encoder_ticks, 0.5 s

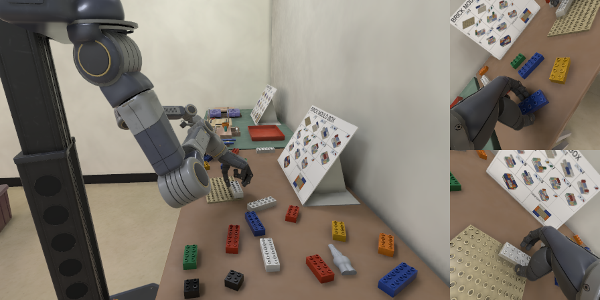R joints 29 28 -91 95 -9 -84 78, 435 -27 46, 2 2 -100, 98 -21 2, 41, tips 15 18 124, 24 74 126, 6 73 125, -10 41 58, -22 41 52. L joints 80 41 -76 70 74 -66 -68, 461 371 22, 0 0 -100, -70 71 0, 38, tips 15 -20 124, 24 -73 125, 6 -72 125, -10 -40 66, -22 -39 60. Torso joints 638. Base. Camera 97 -820 465, 33 89 -32, 93 -36 -3
2374,2368,1012,3127,1949,1095,2933,41,15,18,124,24,74,126,6,73,125,-10,41,58,-22,41,52,2956,2518,1180,2839,2895,1295,1274,38,15,-20,124,24,-73,125,6,-72,125,-10,-40,66,-22,-39,60,638,0,0,2048

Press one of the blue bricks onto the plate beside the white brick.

2328,2405,1078,3086,1991,1104,2904,40,15,20,124,24,74,125,6,75,125,-10,40,64,-21,39,58,2957,2517,1179,2840,2894,1295,1274,14,14,-23,125,24,-63,125,6,-62,126,-10,-41,66,-21,-39,59,638,0,0,2048
